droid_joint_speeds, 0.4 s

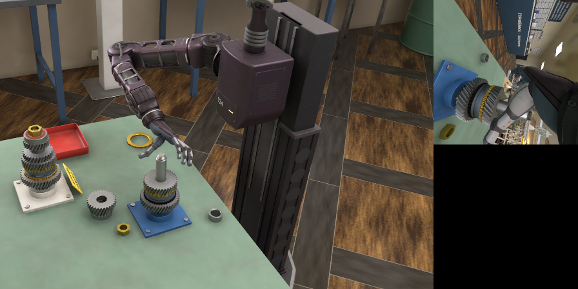R joints 74 41 -88 128 91 -30 -81, 359 79 150, 48 63 -61, -78 62 2, 81, tips 13 -30 91, 17 108 92, 3 109 92, -13 94 96, -25 82 87. Torso joints 589. Base. Camera 847 1045 992, -46 -68 -58, -86 50 10

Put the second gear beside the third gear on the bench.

[-0.01, -0.04, 0.00, -0.05, 0.00, 0.00, -0.02, 0.00, -0.003, 0.012, 0.011, 0.000, -0.010, 0.008, 0.001, -0.012, 0.011, 0.006, 0.002, 0.001, 0.004, -0.006, 0.005, 0.000, 0.000, 0.000, 0.000]
